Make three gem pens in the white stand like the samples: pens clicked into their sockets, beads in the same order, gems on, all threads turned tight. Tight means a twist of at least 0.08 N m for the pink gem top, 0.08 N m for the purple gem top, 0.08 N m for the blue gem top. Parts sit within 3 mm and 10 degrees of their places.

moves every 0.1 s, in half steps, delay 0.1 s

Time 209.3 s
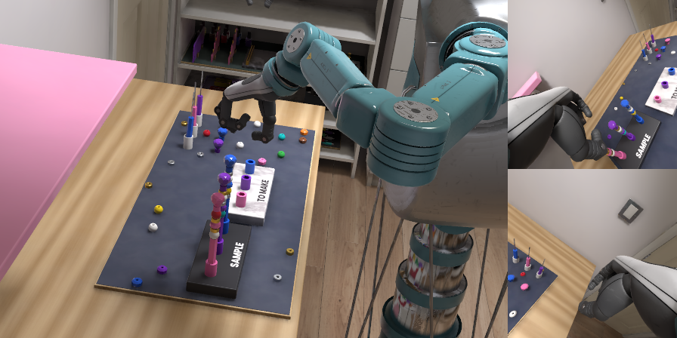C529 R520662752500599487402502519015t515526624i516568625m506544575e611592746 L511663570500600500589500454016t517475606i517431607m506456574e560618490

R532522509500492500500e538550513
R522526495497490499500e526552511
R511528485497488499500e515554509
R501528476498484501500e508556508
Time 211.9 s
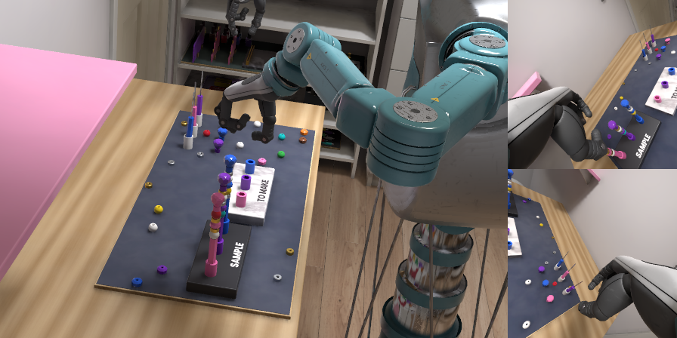C529 R510671723500600500408500462015t515526624i516568625m506544575e602624749 L511663570500600500589500454016t517475606i517431607m506456574e560618490

R474518474 L475514502500514500500
R456530457502500499500 L457526505499522498500
R443540446502500499500 L442532507500528500500
R438544439502500499500 L438534506500530500500
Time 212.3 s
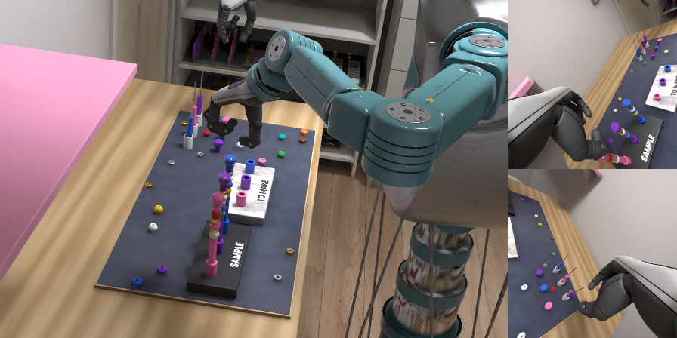C529 R504675716501600501408501461015t515526624i516568625m506544575e596627747 L505667571500600500583499444016t517475606i517431607m506456574e558619491

R437544437502500499500 L438534506500530500500
R438546439504500500500 L448528506500526500500
R440548443 L463522504501520502500
R455544454 L481512501501512502500
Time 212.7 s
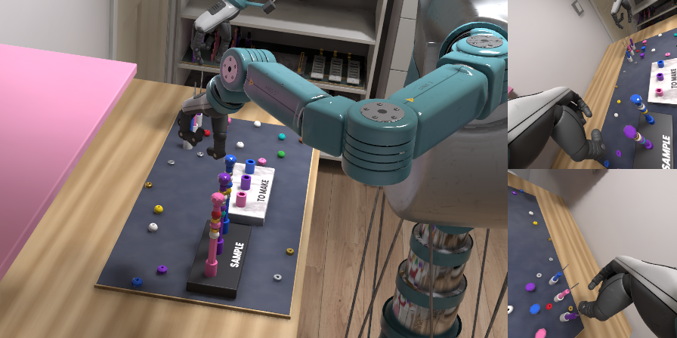C529 R490685704502600503408503461015t515526624i516568625m506544575e580634740 L493673572501600500570499429016t517475606i517431607m506456574e552621496

R473538470502500499500 L494504500
R486524486 L500498500500500500500
hold
hold
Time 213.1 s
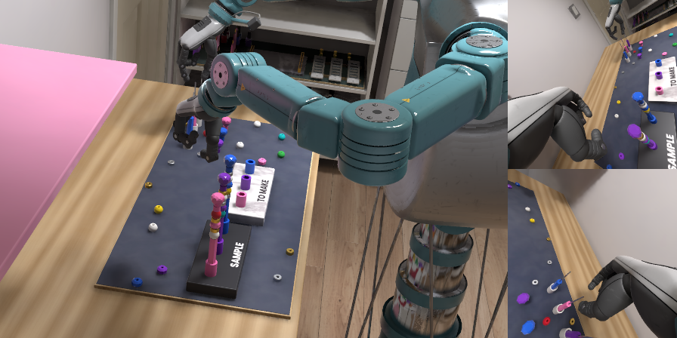C529 R485692698502600504408503461015t515526624i516568625m506544575e572639734 L491674573500600500567500426016t517475606i517431607m506456574e551622497

hold
R502520499e503500501
R502540499
R501558502
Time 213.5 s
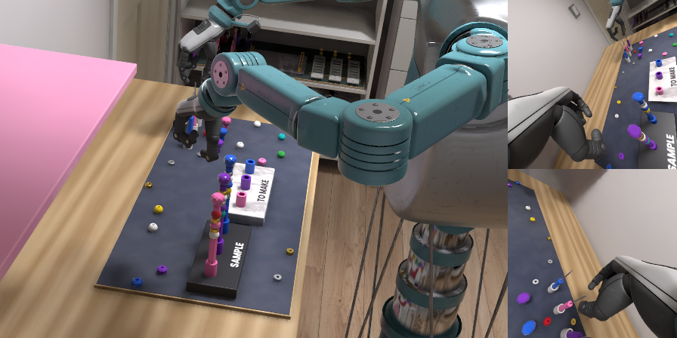C529 R485694698502600504408503462015t515526624i516568625m506544575e572639734 L491674573500600500568500426016t517475606i517431607m506456574e551622497

R501566502
R502560504
R501550502501500502500
R501540502
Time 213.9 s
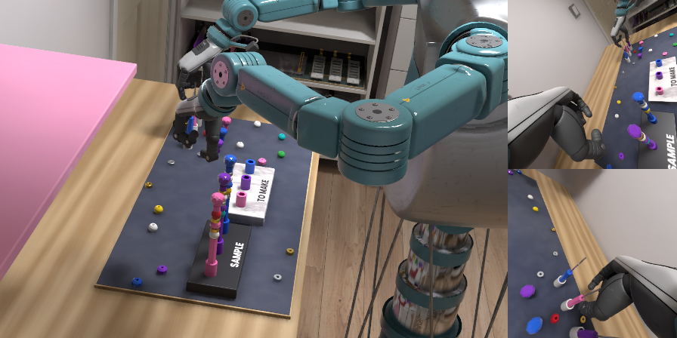C529 R485707699502600504408503461015t515526624i516568625m506544575e572643732 L491674573500600500568500426016t517475606i517431607m506456574e551622497

R501532502
R500518500
hold
R500500500
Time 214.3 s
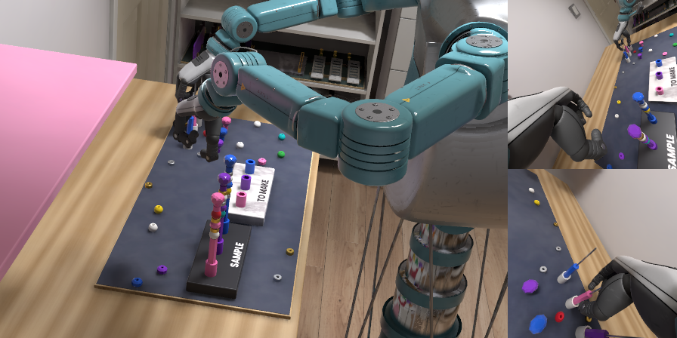C529 R485712699501600504408503462015t515526624i516568625m506544575e572646730 L491674573500600500568500426016t517475606i517431607m506456574e551622497

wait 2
Rt500505500i500496500
hold
Ri500496500
Rt500504500i500496500
Rt500503500i500496500
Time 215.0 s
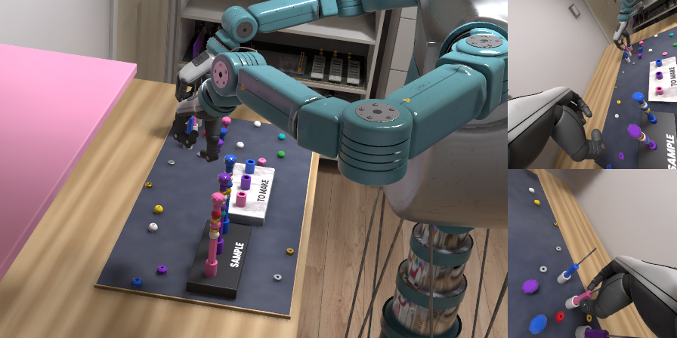C529 R485712699501600504408503461009t515530624i516565625m506544575e572646730 L491674573500600500568500426016t517475606i517431607m506456574e551622497

Rt500503500i500496500
Rt500504500i500495500
Ri500495500
Rt499504500i500495500
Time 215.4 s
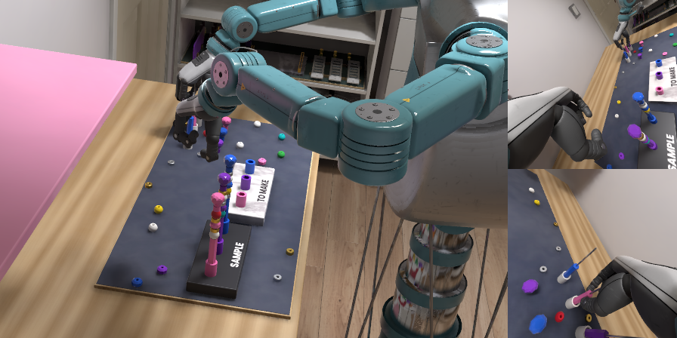C529 R485712699501600504408503461003t516533624i516560625m506544575e572646730 L491674573500600500568500426016t517475606i517431607m506456574e551622497

Rt500501499i500498499
Rt500505498i501495498m500500498
Rt501506498i501494498m500500497
Rt501507498i501494498
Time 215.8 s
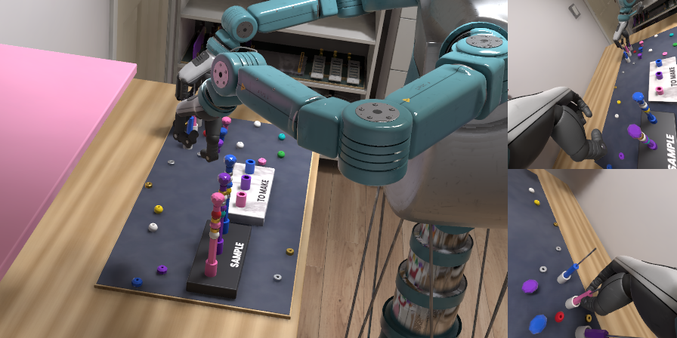C529 R485712699501600504408503461001t515534624i516558625m506544574e572646730 L491674573500600500568500426016t517475606i517431607m506456574e551622497

Rm500500497
Rm500500497
Rm500500497
hold
R500496500m500500497
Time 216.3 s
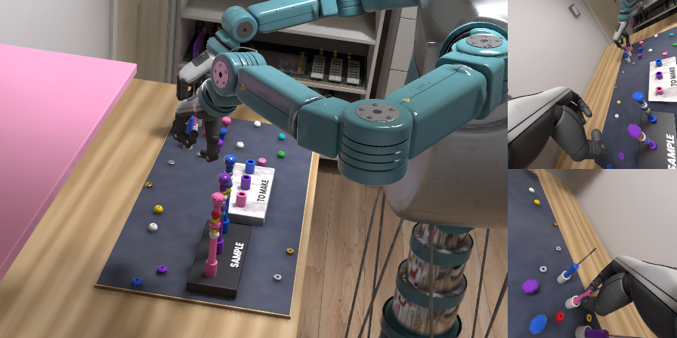C529 R485713699501600504408503462001t515535624i516557625m506544570e572646730 L491674573500600500568500426016t517475606i517431607m506456574e551622497

R499478498
R499454498
R497430499m500500497
R502418495
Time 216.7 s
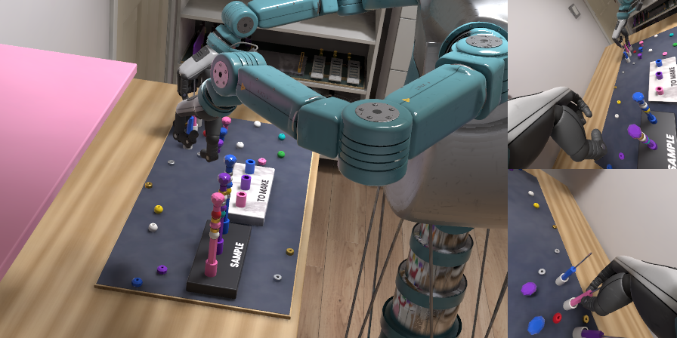C529 R485708698501600504408503461001t515535624i516557625m506544567e573645731 L491674573500600500568500426016t517475606i517431607m506456574e551622497

R515420474
R530434453497500499500e506472515
R543460430
R553486418
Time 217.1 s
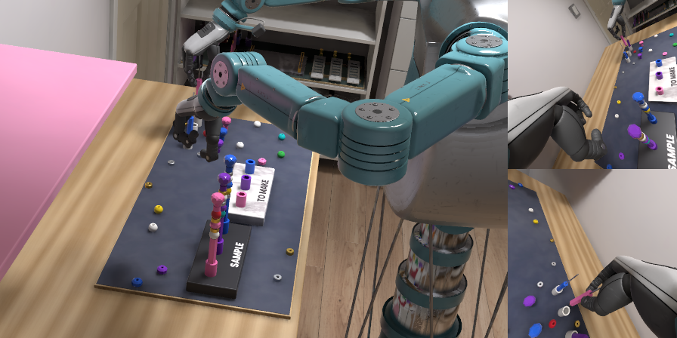C529 R488692693501600503408502461001t515535624i516557625m506544565e574639734 L491674573500600500568500426016t517475606i517431607m506456574e551622497

R558504409498500501500
R558508409
R556508410
R556508410
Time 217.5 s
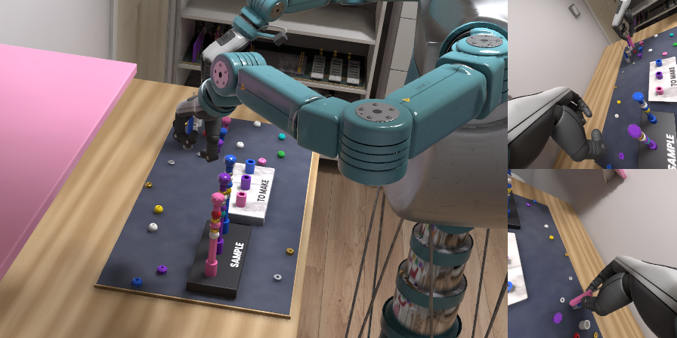C529 R500691675500600503408501462001t515535624i516557625m506544565e574641734 L491674573500600500568500426016t517475606i517431607m506456574e551622497

R555510408497500499500
R553510407e472526464
R543508404e463528452
R532508400498500501500e458532440
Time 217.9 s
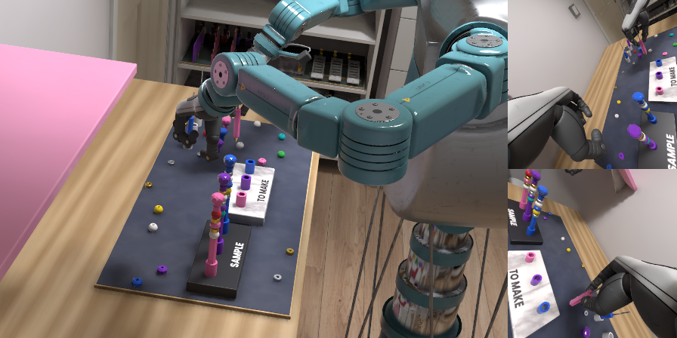C529 R511693656501600502408501462001t515535624i516557625m506544565e570646728 L491674573500600500568500426016t517475606i517431607m506456574e551622497

R522510396e455534428
R511510396e453530418
R499510397e455526411
R492514402498500501500e462522412
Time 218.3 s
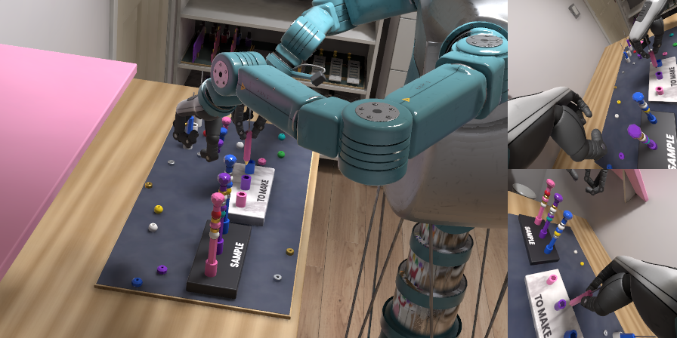C529 R516695634500600501408501462001t515535624i516557625m506544565e560653713 L491674573500600500568500426016t517475606i517431607m506456574e551622497

R492518428
R497522456 L500500500
R499516481
hold
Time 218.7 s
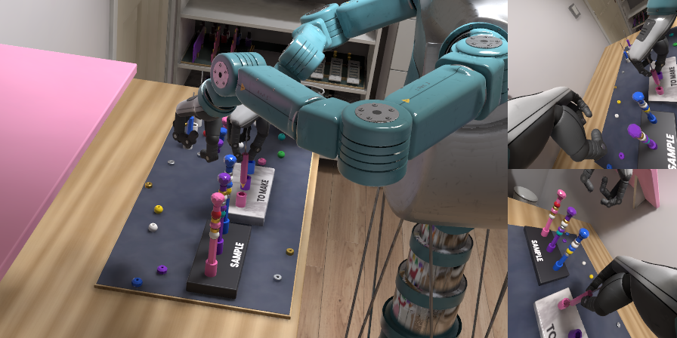C529 R515698618500600500408500462001t515535624i516557625m506544565e555657699 L491674572500600500568500426016t517475606i517431607m506456574e551622497

R500502500
hold
hold
R501506502500504504500
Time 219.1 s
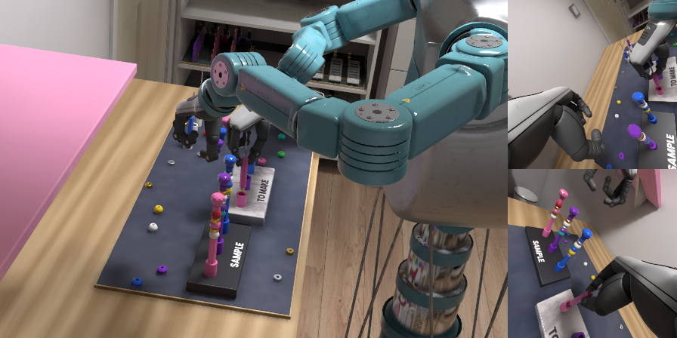C529 R515699618500600500408500462001t515535624i516557625m506544565e555658698 L491674573500600500568500426016t517475606i517431607m506456574e551622497

R503512501499508507500
R503514501500508504500
R503516501499504503500
R502518499
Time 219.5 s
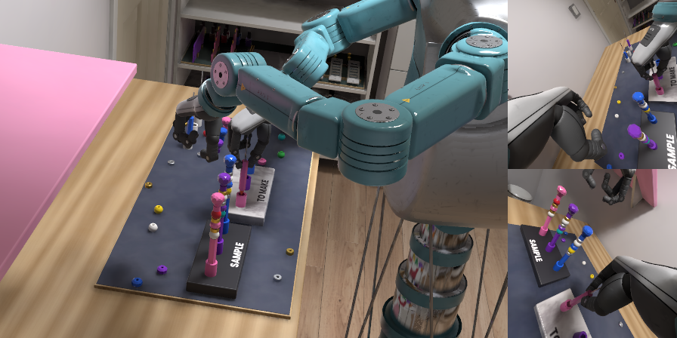C529 R515701618497600500406497466001t515535624i516557625m506544565e556660698 L491674573500600500568500426016t517475606i517431607m506456574e551622497

R500520500
R498518501
R500516500
R500510500
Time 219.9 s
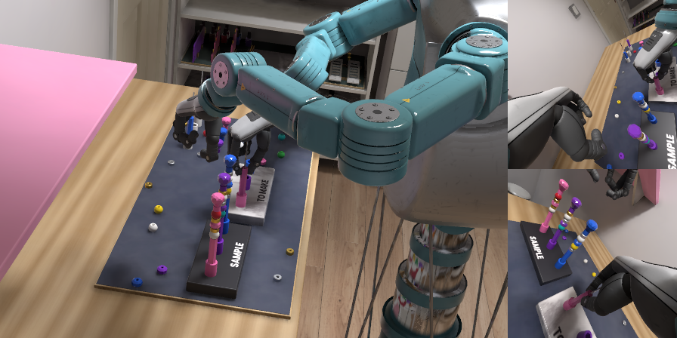C529 R515705618496600499406496466001t515535624i516557625m506544565e558661698 L491674573500600500568500426016t517475606i517431607m506456574e551622497

hold
hold
hold
Rt502514495i502487495m500500501
R500500500500502500500t504526490i505476489
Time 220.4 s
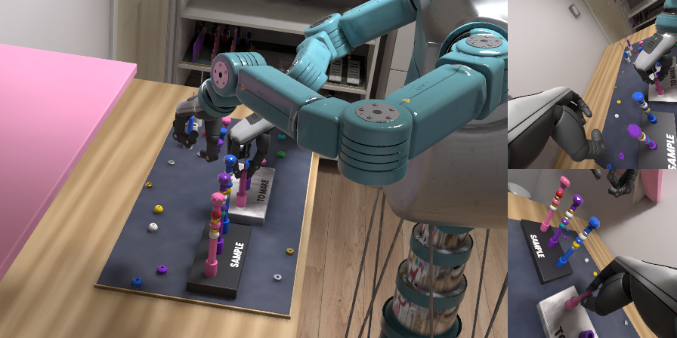C529 R515706618496600499406496466001t515535624i516557625m506544565e558662698 L491674573500600500568500426016t517475606i517431607m506456574e551622497

Rt505533484i507468483m500500499
Ri507468482
R501506502t504532484
R500512504m500501499
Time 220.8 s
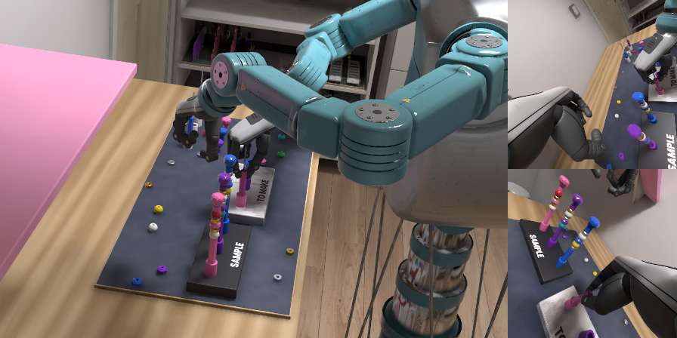C529 R515706618496600499406496467000t516537624i516557625m506544564e558662698 L491674573500600500568500426016t517475606i517431607m506456574e551622497

R500516504
R500520506
R500522506502500499500
R499524507
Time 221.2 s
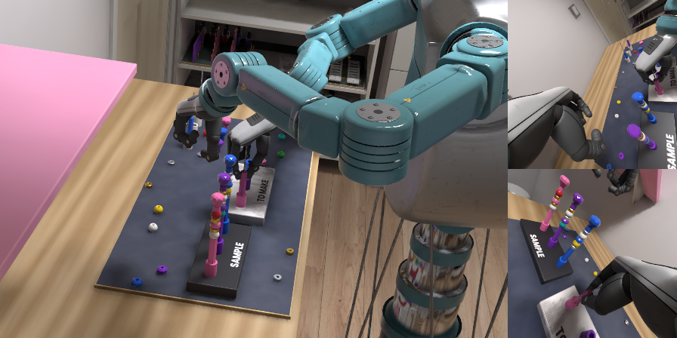C529 R515707618496600498406495467000t516537623i516557625m506545563e559663698 L491674572500600500568500426016t517475606i517431607m506456574e551622497

hold
R499522507
R499516507
R500508504
hold
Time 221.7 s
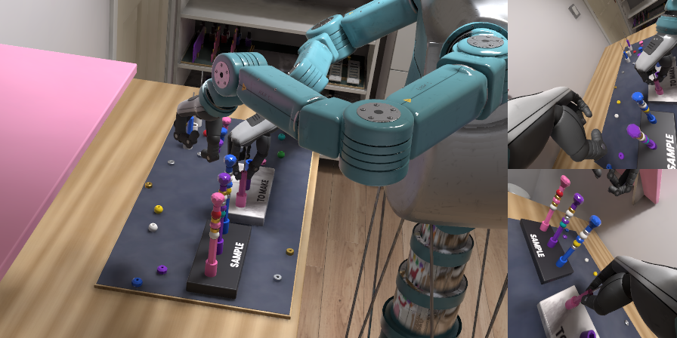C529 R515707618495600499406495466000t516537623i516557625m506545563e559663698 L491674572500600500568500426016t517475606i517431607m506456574e551622497

hold
R500508504
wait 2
Rt501517494i503483493
Rt500501500i500499500
Rt500499500i500501500
Rt500499500i500501500
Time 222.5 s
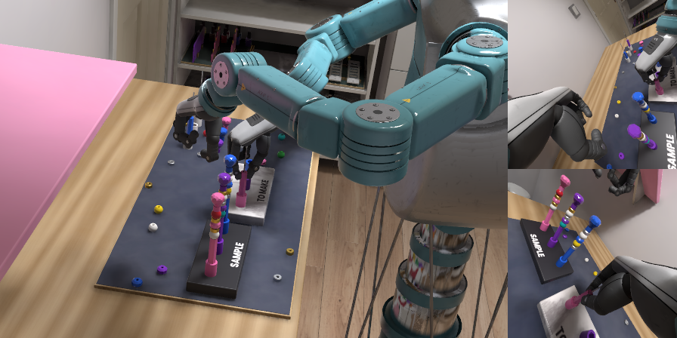C529 R515707618496600499406496466000t516536624i516557625m506545563e559663698 L491674572500600500568500426016t517475606i517431607m506456574e551622497

Rt500498499i500501499
R499500503t500498500i500502500e496492502
R500476500t499491500i499509500m500498503e490484502
R500448500i499510500m500500504e484478502
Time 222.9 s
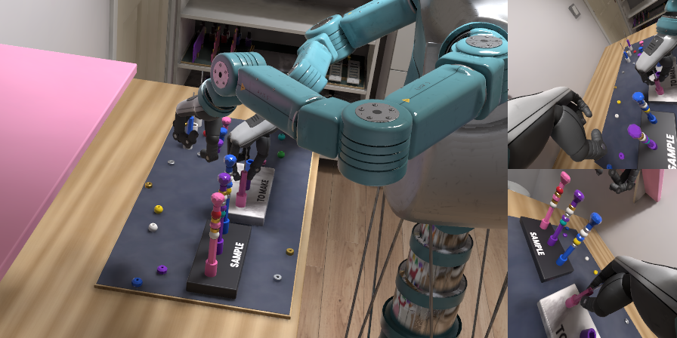C529 R515708618496600500406496467004t516534624i516560625m506545563e559662698 L491674573500600500568500426016t517475606i517431607m506456574e551622497

R500426500i499507500m500499507e478472500
R499416503i500502500m500500505e477466501
R497418510m500500503e480462508
R494428526m500500502
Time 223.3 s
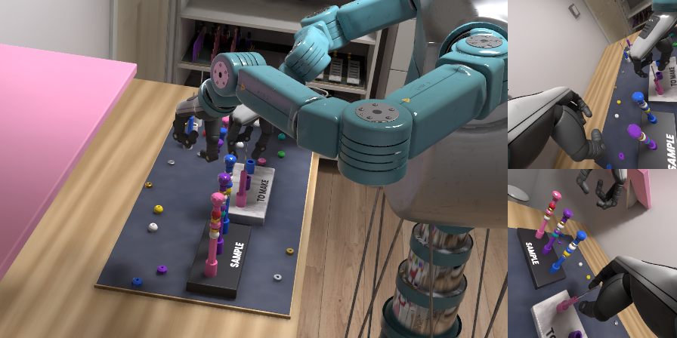C529 R515694619496600499406496467015t515526624i515569625m506544570e555657699 L491674573500600500568500426016t517475606i517431607m506456574e551622497

R482456561500498500500m500500502
R473486591499498498500m500500502
R470502605499498498500m500500502
R472506607m500500502
